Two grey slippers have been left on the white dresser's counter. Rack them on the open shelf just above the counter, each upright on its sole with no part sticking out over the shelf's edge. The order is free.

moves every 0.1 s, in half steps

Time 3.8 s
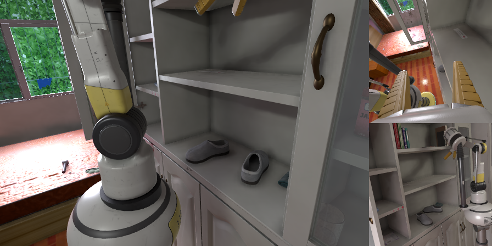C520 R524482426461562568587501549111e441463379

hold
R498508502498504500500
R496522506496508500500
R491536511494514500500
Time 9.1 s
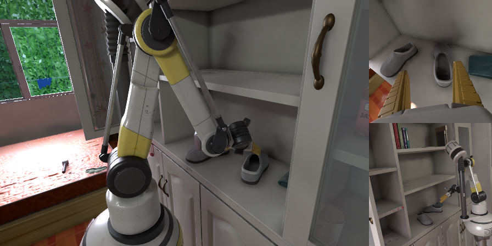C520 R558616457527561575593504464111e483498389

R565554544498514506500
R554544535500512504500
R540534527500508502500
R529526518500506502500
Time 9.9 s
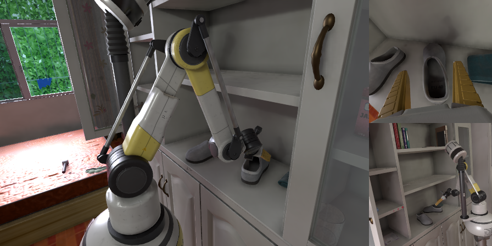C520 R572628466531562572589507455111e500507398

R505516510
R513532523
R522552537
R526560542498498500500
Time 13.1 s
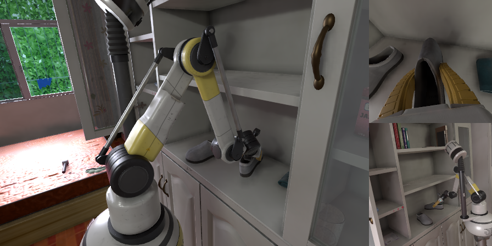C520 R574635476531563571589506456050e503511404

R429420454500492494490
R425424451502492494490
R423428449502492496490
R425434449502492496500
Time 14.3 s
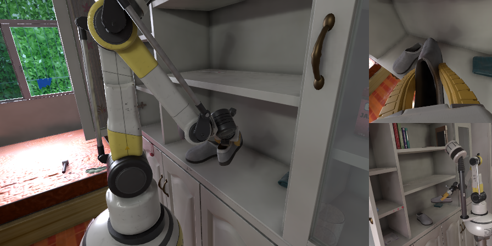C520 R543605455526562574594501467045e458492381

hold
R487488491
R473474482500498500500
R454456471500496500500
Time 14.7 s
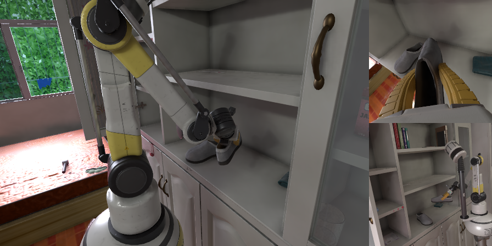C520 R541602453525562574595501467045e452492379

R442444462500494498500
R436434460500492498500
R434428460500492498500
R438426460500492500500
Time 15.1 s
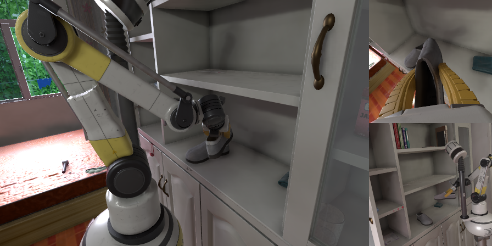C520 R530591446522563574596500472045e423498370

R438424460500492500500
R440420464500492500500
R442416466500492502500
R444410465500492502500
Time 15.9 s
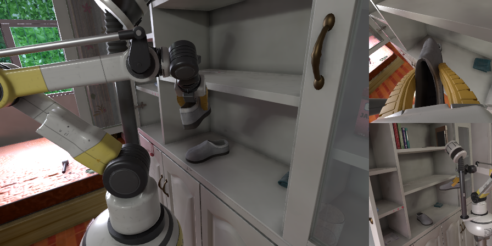C520 R505553430513566574598501482045e386521374

R483388483
R504388494504504500500
R528392504504508500500
R559408518504514498500
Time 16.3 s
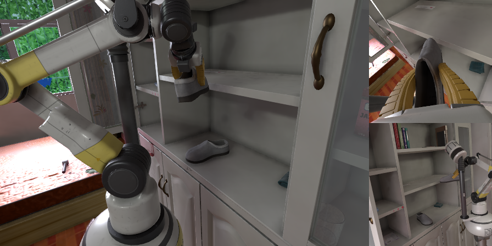C520 R505531429515566574598501479045e389518377

R583430527504518498500
R598452534504522498500
R604470538502524500500
R610480541502524500500
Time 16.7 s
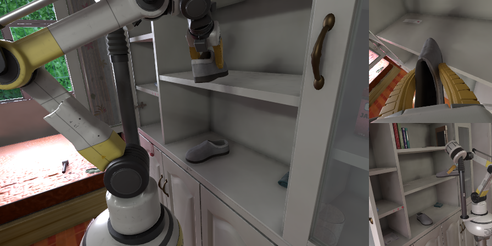C520 R523520435525565572594502466045e402508370

R612488543502524500500
R612496543502524500500
R611500545502524500500
R609504545502524500500
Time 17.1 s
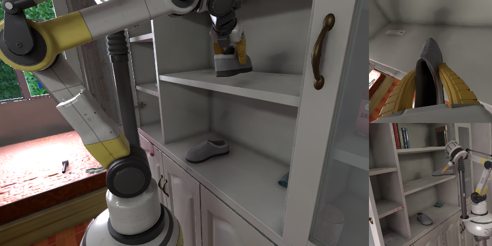C520 R543519443534565568588503453045e419500368

R610508543504524500500
R606512543504524500500
R600518542504524500500
R590524540504520500500
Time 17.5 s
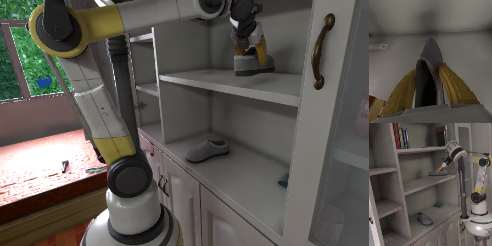C520 R567521453545565562578505438045e435494372

R574526531504516500500
R555528523504510500500
R537528514502506500500
R519526509502504500500
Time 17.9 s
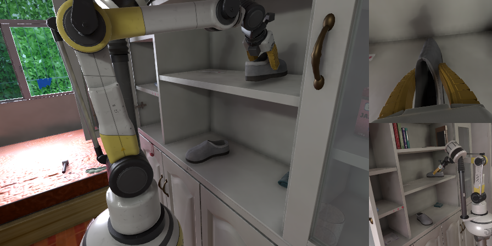C520 R579527458549564559573507432044e445493375

R508518504500502500540
R502510500500500500540
R500506498500500500540
R500504500500500500540
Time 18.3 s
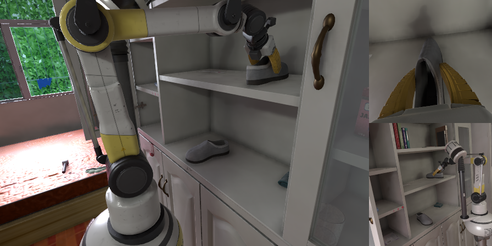C520 R580530459550563559572507431057e446493376

R502504500500500500540
R500502500500500500529
hold
hold
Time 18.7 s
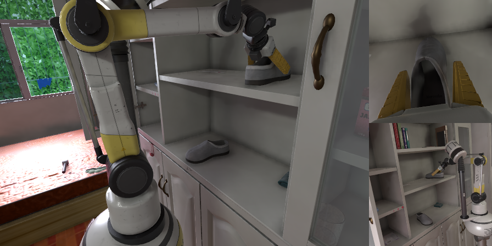C520 R580530459550563559572507431111e446493376

hold
R491488489
R476478474
R455472457496500500500
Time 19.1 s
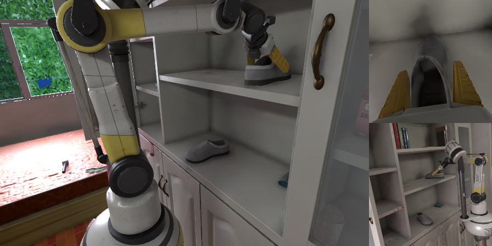C520 R578528457550563559572507431111e443493375

R437476446494500500500
R421486441494500500500
R409496440494500498500
R401506442492498498500
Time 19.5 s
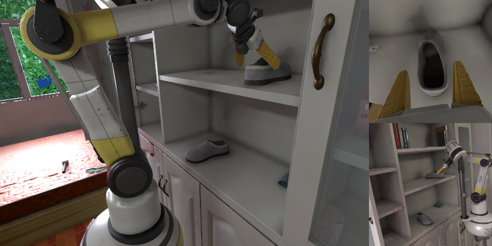C520 R563525445551565556572504431111e427497369

R399516446
R403526452496498500500
R404534456
R404548462498498498500
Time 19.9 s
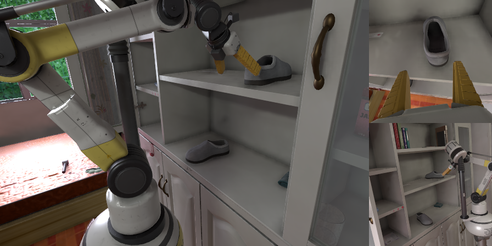C520 R543529435551566555573501432111e407507363

R410562472502496496500
R430582492508496494500
R455594511512494493500
R480600533519492489500
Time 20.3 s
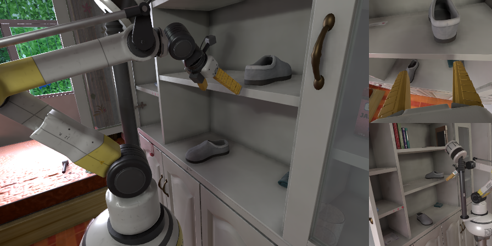C520 R529542432553562558574500433111e390521356

R501590546525492483500
R519572557527492478500
R528550562528494476500
R532532560525496478500
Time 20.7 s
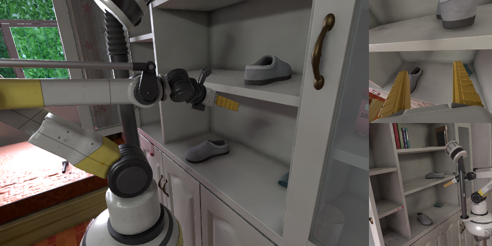C520 R530560443557540572578501438111e392520353

R531526556523498479500
R527520552521500481500
R525516548519500481500
R522512541519502483500
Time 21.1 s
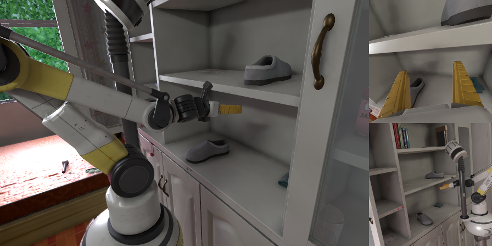C520 R536564454561520577579500438111e411506355

R518512537519502485500
R514512535517504487500
R516516539515506489500
R517526553510510495500
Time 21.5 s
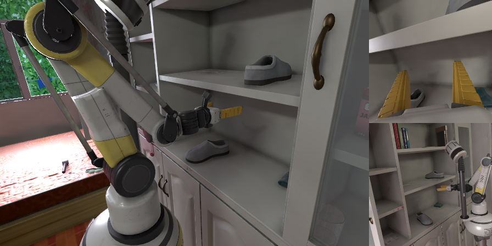C520 R539567460564505577577500436111e437495367

R518536565508514498500
R514540569504516502500
R510544565502516504500
R509546555500516506500
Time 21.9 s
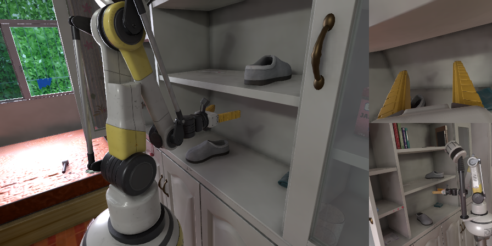C520 R542575475572500569569503428111e462493389

R505548552493514514500
R503548550485512521500
R499552548480512527500
R499558548478510529500
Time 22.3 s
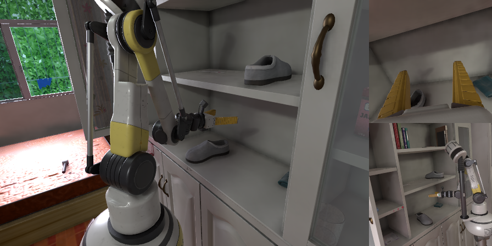C520 R543585485578514561561505421111e465495398

R501570556476510531500
R500580564476510533500
R496586568478510533500
R492586568480508533500
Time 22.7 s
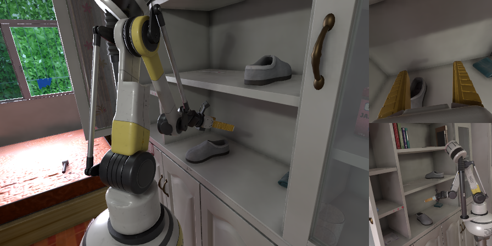C520 R543601498577539551554504416111e467498408

R488586567480508531500
R478584569482508529500
R468578570484508525500
R462568566487508521500
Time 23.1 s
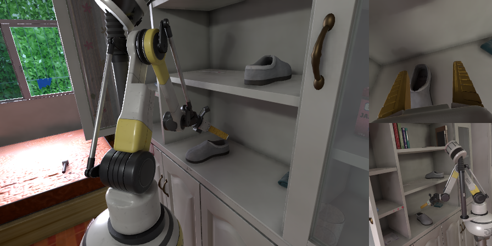C520 R538618512570559540548503412111e470505423

R462556558489508517500
R467544546493508514500
R472534536495506512500
R481522523498502508500
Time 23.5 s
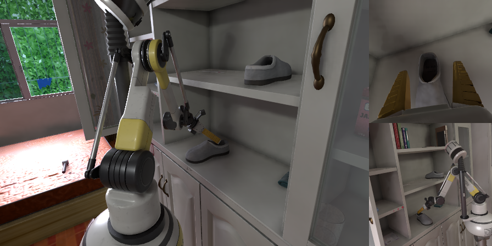C520 R531628522566568533542503409111e469511433

R491510509498500504500
hold
hold
hold
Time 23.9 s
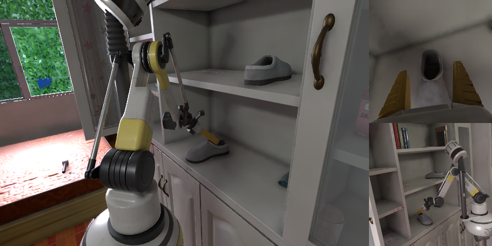C520 R530630523565569532542502409111e469512434

R502514508502500498500
R503532514
R505552518502498496500
R507562516
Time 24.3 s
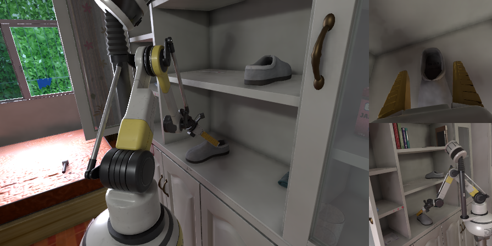C520 R531635526566568533543503410111e470516439

R507562510
R506554504500500500460
R506542502500500500460
R504528500500500502460
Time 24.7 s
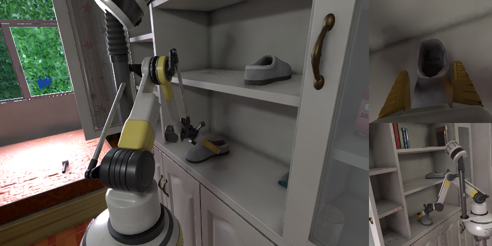C520 R532647527567566534543503410111e473525447

R502514500
hold
R500500500500500500460
R498500504500498500460
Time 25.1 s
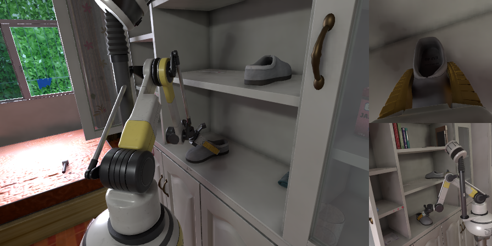C520 R533648527566567534543503410081e473526448

R498500502500500500490
R500500502500500500490
R500500502500500500490
R500500502498500498490
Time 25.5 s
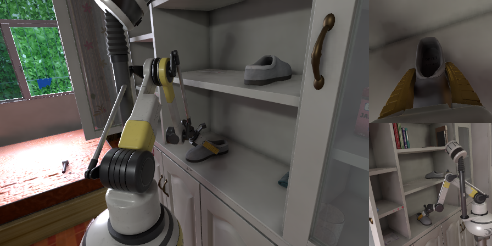C520 R533648527565567534544504410073e474525448

R500500500498502498490
R500500500500502500490
R500502502500500500490
R500502502500500500490
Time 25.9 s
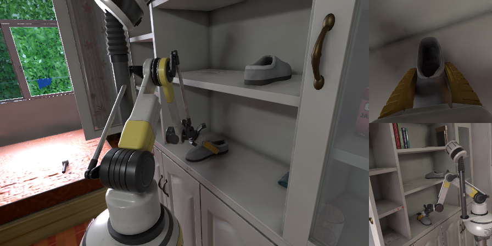C520 R533648527566567534543503410068e473526448

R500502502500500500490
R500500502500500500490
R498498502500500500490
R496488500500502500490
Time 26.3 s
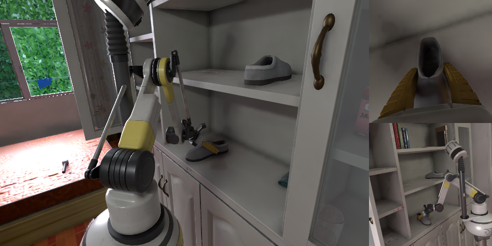C520 R533648527566567534544503410063e473525448

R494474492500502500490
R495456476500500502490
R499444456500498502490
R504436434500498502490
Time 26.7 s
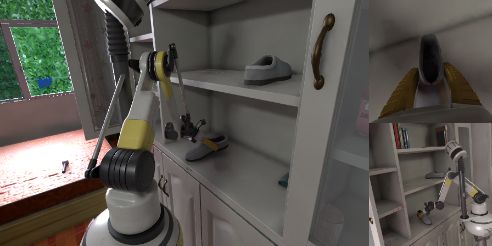C520 R532641523565568534544503410063e472518441

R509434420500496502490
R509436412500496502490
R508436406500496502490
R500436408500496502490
